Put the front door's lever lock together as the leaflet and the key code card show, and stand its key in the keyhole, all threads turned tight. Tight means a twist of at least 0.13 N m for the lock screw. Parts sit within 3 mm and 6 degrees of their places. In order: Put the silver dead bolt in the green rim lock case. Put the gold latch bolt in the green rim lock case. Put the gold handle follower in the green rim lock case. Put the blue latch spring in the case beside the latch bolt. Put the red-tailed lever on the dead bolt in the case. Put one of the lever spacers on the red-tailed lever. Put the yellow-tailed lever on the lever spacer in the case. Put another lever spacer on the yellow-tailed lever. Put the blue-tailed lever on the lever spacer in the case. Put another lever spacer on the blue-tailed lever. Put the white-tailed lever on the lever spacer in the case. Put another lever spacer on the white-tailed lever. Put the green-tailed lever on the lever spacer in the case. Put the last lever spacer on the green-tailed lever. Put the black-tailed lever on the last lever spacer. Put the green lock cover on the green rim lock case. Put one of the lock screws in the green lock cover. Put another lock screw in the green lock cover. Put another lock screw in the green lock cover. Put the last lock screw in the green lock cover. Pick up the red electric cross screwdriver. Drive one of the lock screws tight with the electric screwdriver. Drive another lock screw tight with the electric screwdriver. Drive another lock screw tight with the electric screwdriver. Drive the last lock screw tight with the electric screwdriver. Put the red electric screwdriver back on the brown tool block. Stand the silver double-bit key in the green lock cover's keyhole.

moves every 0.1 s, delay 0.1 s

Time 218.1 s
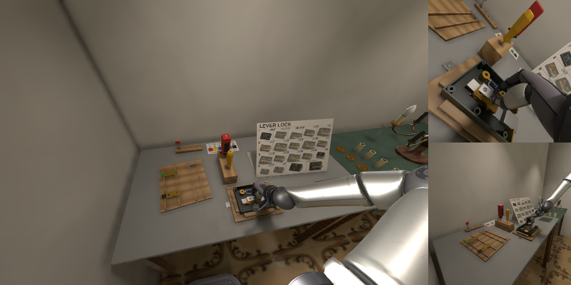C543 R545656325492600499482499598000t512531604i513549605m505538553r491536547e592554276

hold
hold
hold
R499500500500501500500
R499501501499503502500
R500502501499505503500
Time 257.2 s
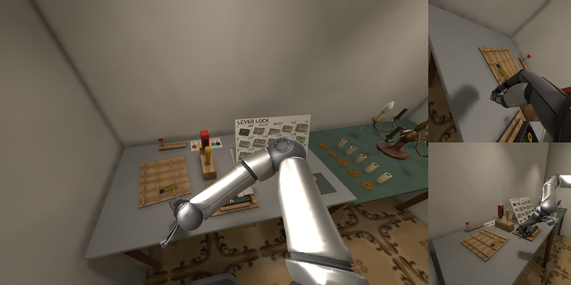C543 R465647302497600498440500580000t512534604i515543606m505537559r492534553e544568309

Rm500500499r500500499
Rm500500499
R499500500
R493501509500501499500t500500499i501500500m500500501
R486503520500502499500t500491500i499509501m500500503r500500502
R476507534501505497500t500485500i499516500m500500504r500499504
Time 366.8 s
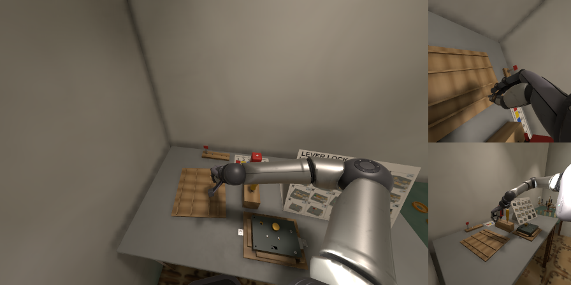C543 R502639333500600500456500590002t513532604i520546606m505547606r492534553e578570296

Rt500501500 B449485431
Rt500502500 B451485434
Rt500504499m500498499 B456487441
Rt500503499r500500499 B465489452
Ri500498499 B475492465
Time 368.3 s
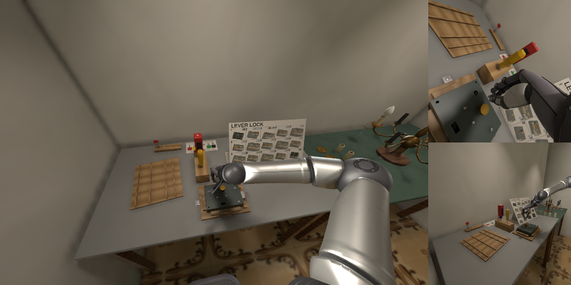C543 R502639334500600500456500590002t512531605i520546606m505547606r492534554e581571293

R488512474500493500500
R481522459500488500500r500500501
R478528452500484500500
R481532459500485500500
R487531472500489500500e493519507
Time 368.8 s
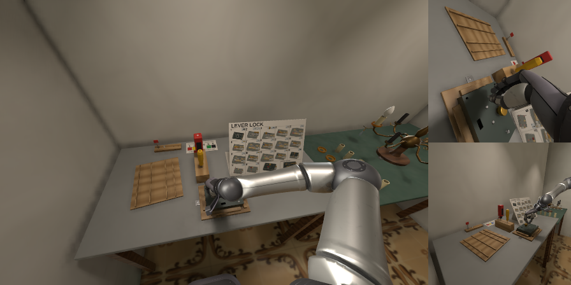C543 R496645323500600500445500584002t512531605i520545606m505547606r492534554e579573295

R494522486500494500500e496514504
R497511494e499510500
Re499504500
hold
hold
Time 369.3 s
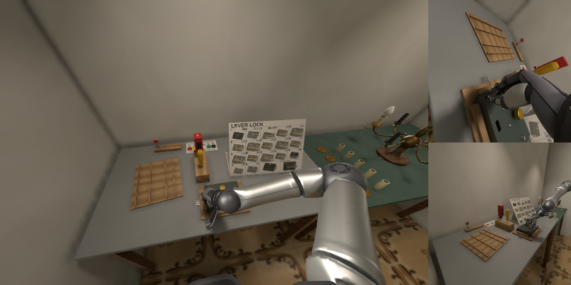C543 R493654315500600500437500578002t512531605i520545606m505547606r492534555e577579297

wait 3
R499500499
R499501498
R499502498
R499502499
R499503500
R499503501
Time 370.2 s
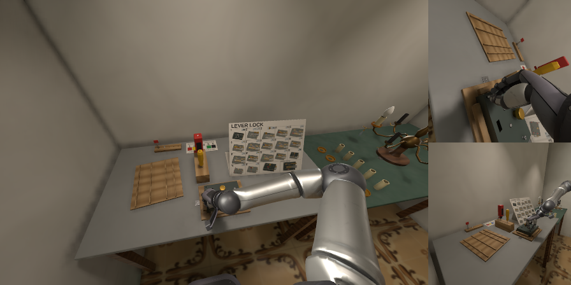C543 R493655315500600500437500578002t512531605i520545606m505547606r492534555e577580297

R499503501
R499502500
R499501500
hold
hold
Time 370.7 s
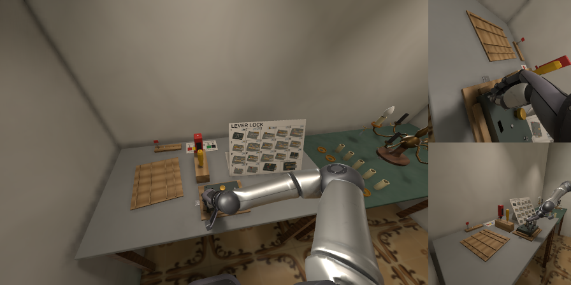C543 R493656315500600500437500578002t512531605i520545606m505547606r492534555e577580297

hold
hold
R498500499
hold
hold
R499500500
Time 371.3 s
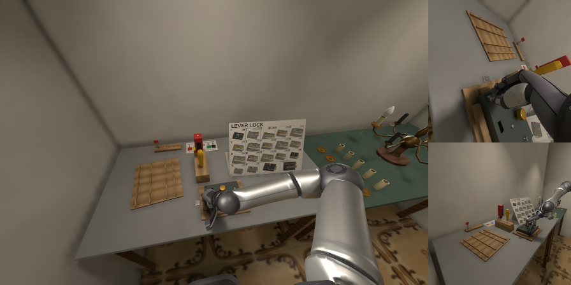C543 R493656316500600500437500578002t512531605i520545606m505547606r492534555e577580297

R499501500
R499502499
R499502499
R500503499
hold
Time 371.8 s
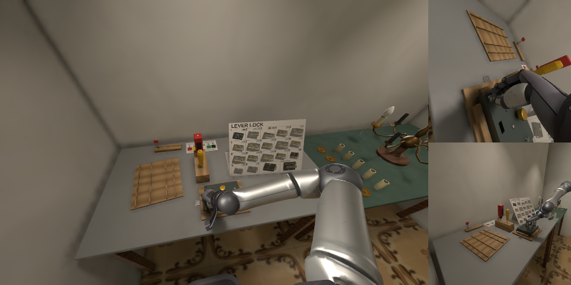C543 R493657316500600500437500578002t512531605i520545606m505547606r492534555e576581297

R500502499
hold
hold
hold
R499502500
R498504500
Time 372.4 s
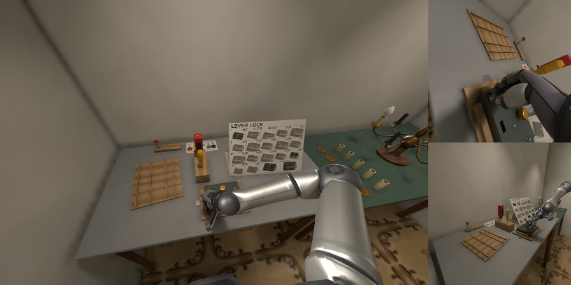C543 R493658315500600500437500578002t512531605i520545606m505547606r492534555e577581297

R498505500
R499504500
hold
R499501499500499500500
hold
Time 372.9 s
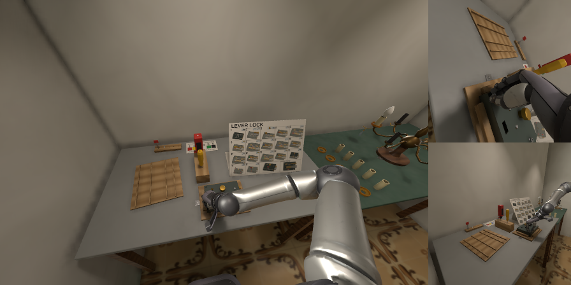C543 R493660316500600500437500578003t512530605i520545606m505546606r492534555e576582298

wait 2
Rt500501500
Rt500499500i500499500
R499500500t500498500i500502500m500502500
Rt500497500i500504500m500503500
Rt500496500i500505500m500505500
Rt500494500i501509500m500507500
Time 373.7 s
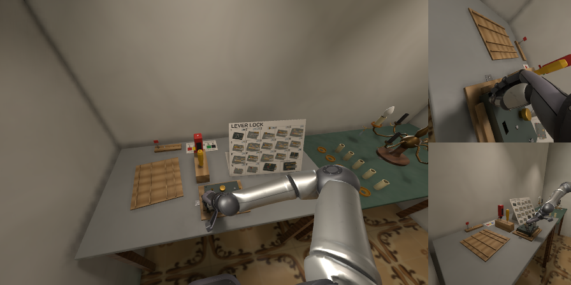C543 R493660316500600500436500577005t512529605i520546605m505547605r492534555e576582298

Rt500496500i500506500
Rt500499500m500505500
Rr500500501
Rm501502500
R499496499m501500500
R499491499m500499500
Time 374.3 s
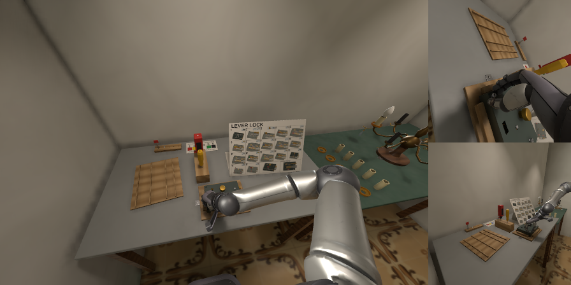C543 R493660316500600500436500577017t512525605i520554605m505555605r492534555e576582297

R495484503500502499500
R489479510500504499500
R479479520500507500500e481491512
R469486531500511500500e469495518
R462493539500513500500e458500522
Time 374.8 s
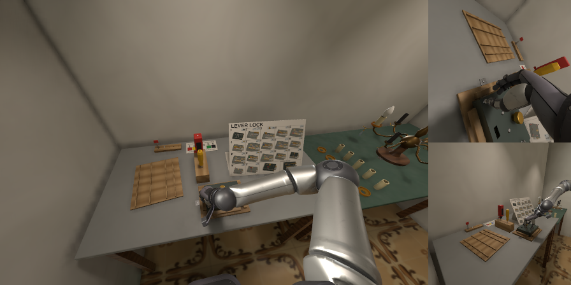C543 R490653319500600500439500580016t512525605i520554605m505554605r492534556e573578300

R459497543500514500500e452502521
R461499540500513500500
R466499534500510500500
R476500524500507500500
hold
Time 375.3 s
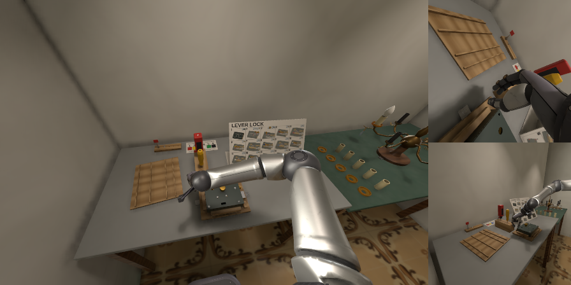C543 R476651334500600499454501589016t512525605i520554605m505554605r492534556e555578307

R495500504
hold
hold
hold
B503501500
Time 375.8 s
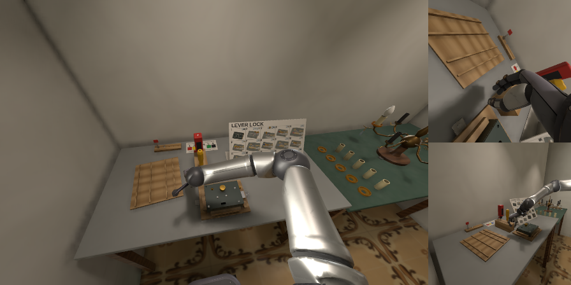C543 R471651339500600499458501591016t512525605i520554605m505554605r492534556e550578308

B511505500
B523510499
B534514499
B544518499
B551521499
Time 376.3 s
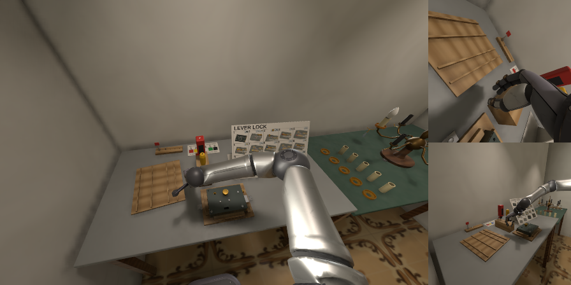C543 R471651340500600500458500591016t512525605i520554605m505554605r492534556e550578310

B556523498
B558524498
B558524498
B555523499
B549520499
